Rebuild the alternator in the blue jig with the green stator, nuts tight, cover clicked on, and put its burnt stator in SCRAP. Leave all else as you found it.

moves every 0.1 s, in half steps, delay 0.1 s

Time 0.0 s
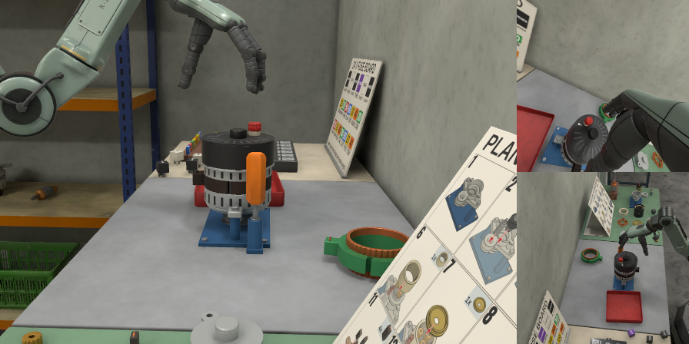C514 R484513473500600500595500469115t519487648i527625649m505626650r484626645e403523458

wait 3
Re496498499
Re493496497
Re493494497
Re491494496
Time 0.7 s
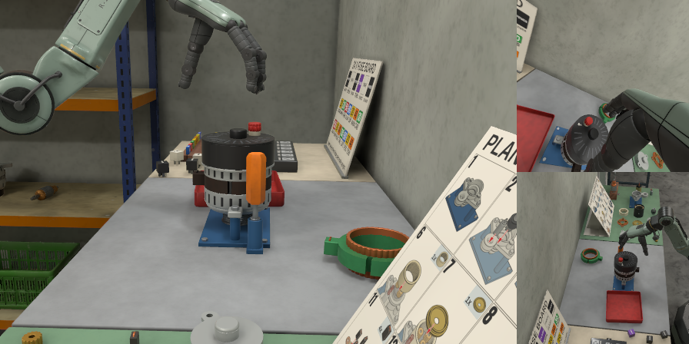C514 R484513473500600500595500469115t519487648i527625649m505626650r484626645e402522458

R500502500e489492496
Re489492496
Re487490495
Re485488495
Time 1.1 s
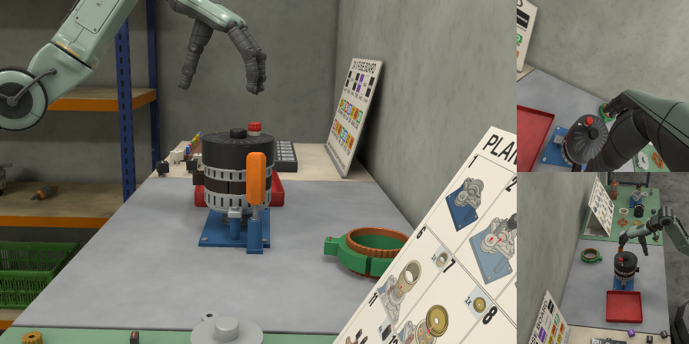C514 R484514473500600500595500469115t519487648i527625649m505626650r484626645e400520457

Re485486493
Re483486493
Re481482492
Re481480492
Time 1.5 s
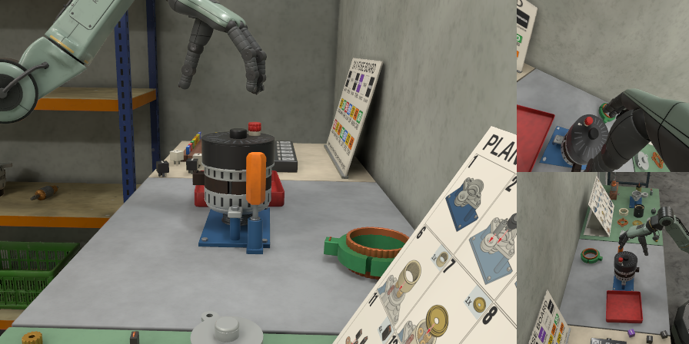C514 R484513473500600500595500469115t519487648i527625649m505626650r484626645e397517456

Re481480492
Re481480492
Re481478492
Re481478492
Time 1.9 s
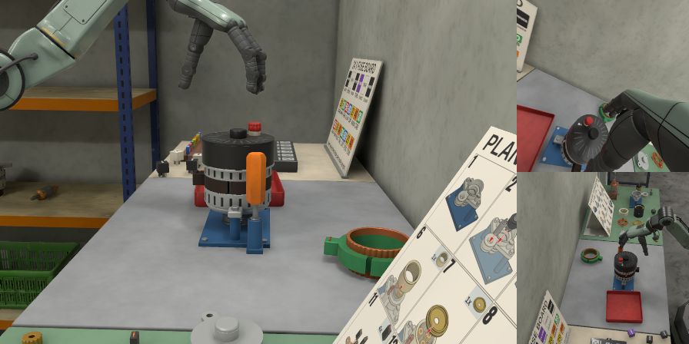C514 R484513473500600500595500469115t519487648i527625649m505626650r484626645e393512454

Re481478492
Re481478492
Re481476492
Re481474492
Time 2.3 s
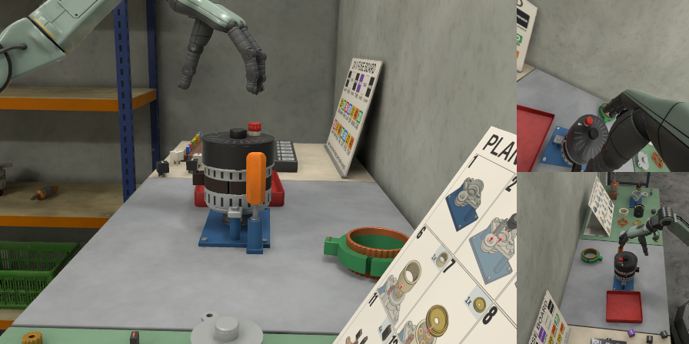C514 R484513473500600500595500469115t519487648i527625649m505626650r484626645e389507453

Re481474492
Re483474493
Re483474493
Re483472493
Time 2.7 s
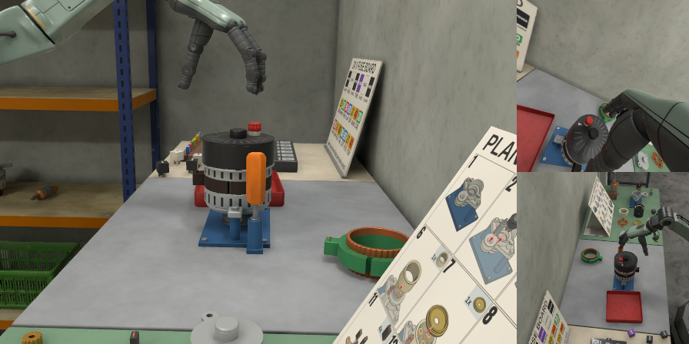C514 R484514473500600500595500469115t519487648i527625649m505626650r484626645e385501451

Re483470493
Re483470493
Re485470493
Re485470495
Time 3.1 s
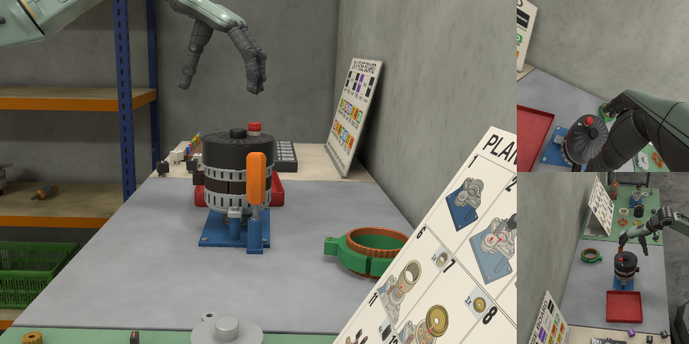C514 R484514473500600500595500469115t519487648i527625649m505626650r484626645e382494450

Re487470495
Re489474496
Re491480496
Re493482497
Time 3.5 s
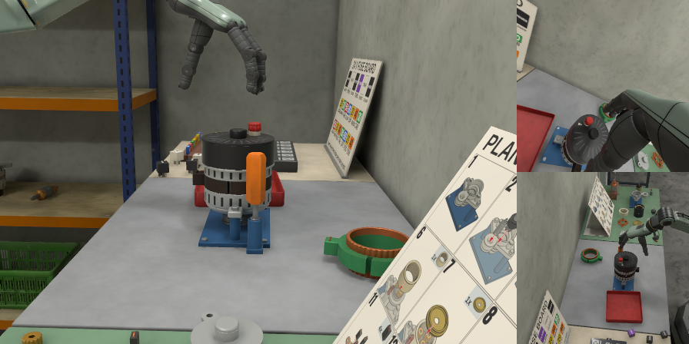C514 R484514473500600500595500469115t519487648i527625649m505626650r484626645e379488449

R498498500e494484497
Re494486497
R500498500
Re498492500
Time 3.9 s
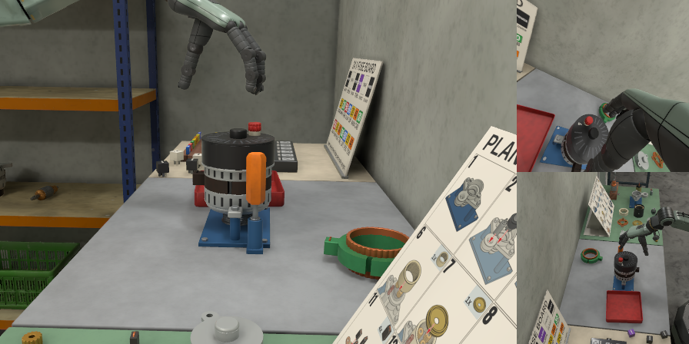C514 R483513473500600500595500469115t519487648i527625649m505626650r484626645e378484448

hold
hold
hold
hold
R500498498
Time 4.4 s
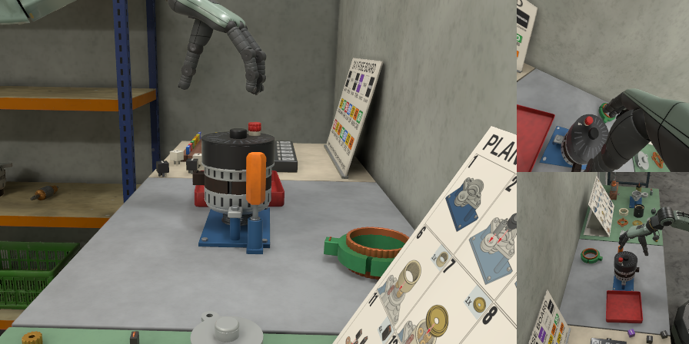C514 R483513473500600500595500469115t519487648i527625649m505626650r484626645e377483448

B500500501
R500498498 B501500502
R498498498 B501500503
R499500494500502500500 B501500505
R500500492 B501500506
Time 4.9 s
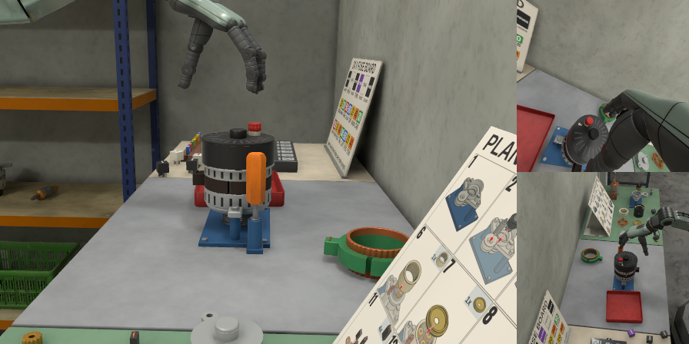C514 R483513473500600500595500469115t519487648i527625649m505626650r484626645e377484448

R498500491 B502500507
R498500489500502500500 B502500508
R499500485 B502500509
R499498482500504500500 B503500510
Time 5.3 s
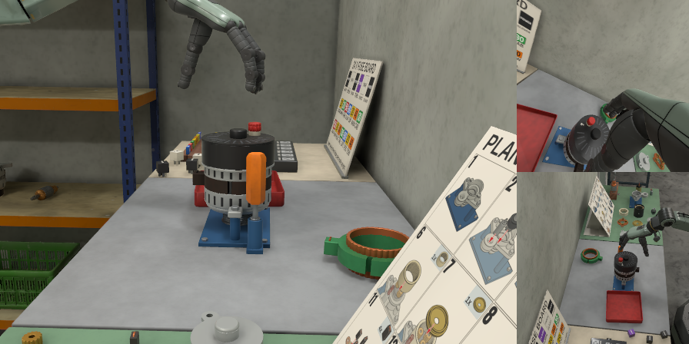C514 R483513475500600500595500470115t519487648i527625649m505626650r484626645e377484449

R500498478500504500500 B503500511
R501500476500504500500 B503500513
R499502475500504500500 B503500514
R499500473500506500500 B504500514
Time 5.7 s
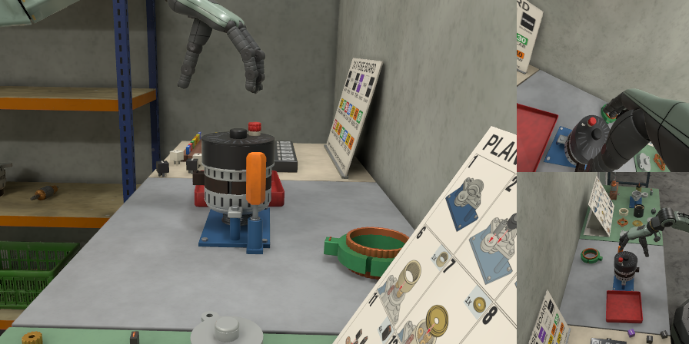C514 R483513476500600500596500471115t519487648i527625649m505626650r484626645e378485449

R500498469500506500500 B504500515
R501498465500506500500 B504500516
R501500465500506500500 B504500517
R501500464498506500500 B505500518
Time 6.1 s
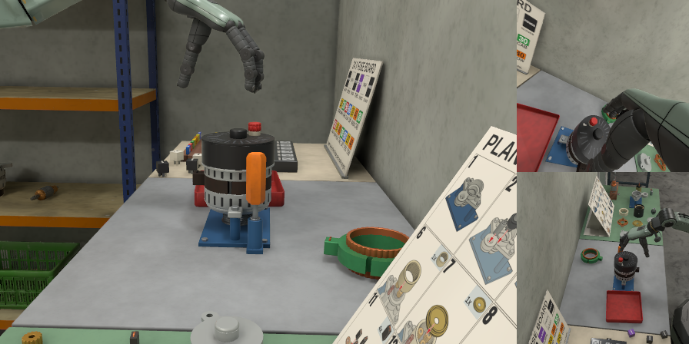C514 R483513477500600501596500471115t519487648i527625649m505626650r484626645e378486449

R499500463498506500500 B505500519
R499500461500506500500 B505500519
R502500458500508500500 B505500520
R500500455500508500500 B506500521
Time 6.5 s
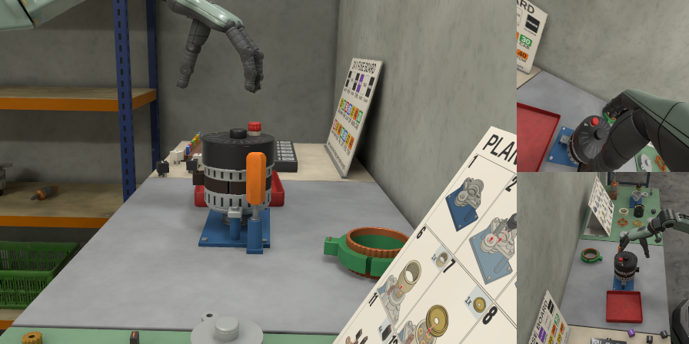C514 R482513477501600500596500472115t519487648i527625649m505626650r484626645e378487449

R501500453500508502500 B506500522
R501500451500508502500 B506500522
R501500451500510500500 B505500522
R501500451498510500500 B506500523
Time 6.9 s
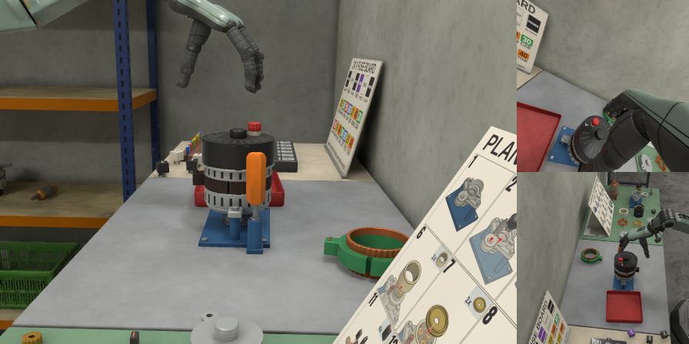C514 R482513478500600501596500472115t519487648i527625649m505626650r484626645e379488450

R502498449498508500500 B506500524
R502500447500508500500 B506500524
R502502445500510500500 B506500524
R500500445500510500500 B507500524
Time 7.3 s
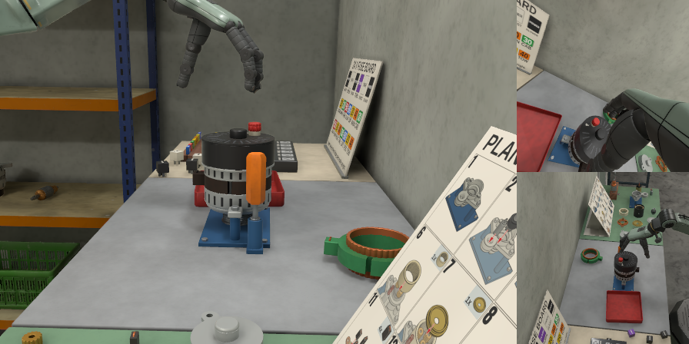C514 R482513478500600500596500472115t519487648i527625649m505626650r484626645e379489450

R500498445500510500500 B507500524
R502500445498510500500 B506500525
R502502445498510500500 B506500525
R500500445500510500500 B506500525
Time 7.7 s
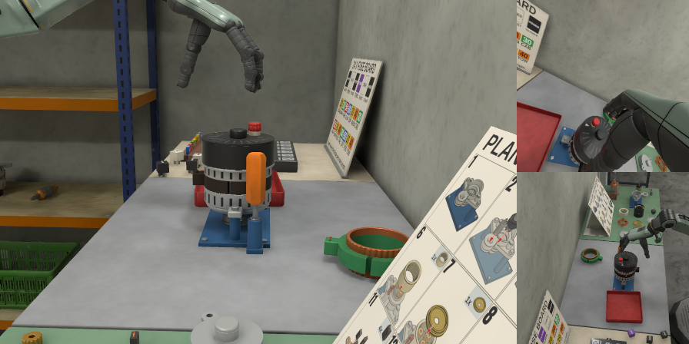C514 R482513478500600500596500472115t519487648i527625649m505626650r484626645e379490451

R501498443500510500500 B507500525
R503500442500510500500 B507500525
R505500444498510500500 B506500524
R503500443498510500500 B506500524
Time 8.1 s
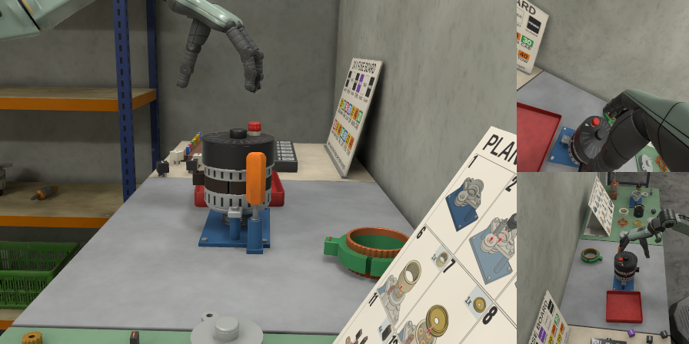C514 R482513478500600501596500472115t519487648i527625649m505626650r484626645e380491451

R500500445500510500500 B506500524
R502500445500510500500 B506500524
R502500445498510500500 B506500523
R502500445498510502500 B506500522
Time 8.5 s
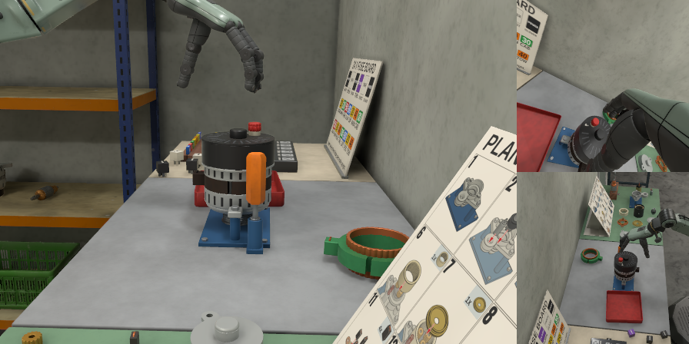C514 R482513478501600500596500472115t519487648i527625649m505626650r484626645e380492452

R502500445500510502500 B506500522
R502500449500508500500 B506500522
R501500451500508500500 B506500522
R503498452500510500500 B505500521
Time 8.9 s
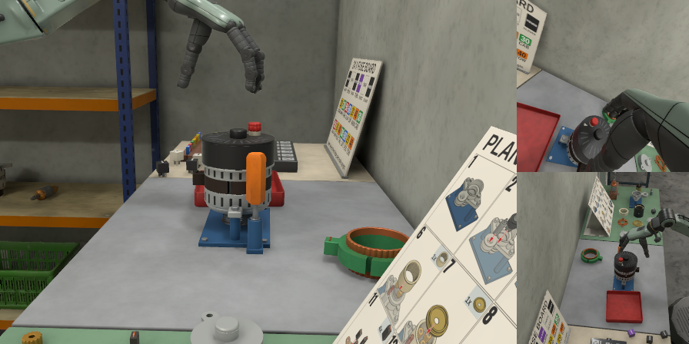C514 R483513477500600500596500472115t519487648i527625649m505626650r484626645e380493452

R503500452498510500500 B505500520
R501500451498508500500 B505500519
R501500453500508500500 B505500518
R502500456500508500500 B505500518
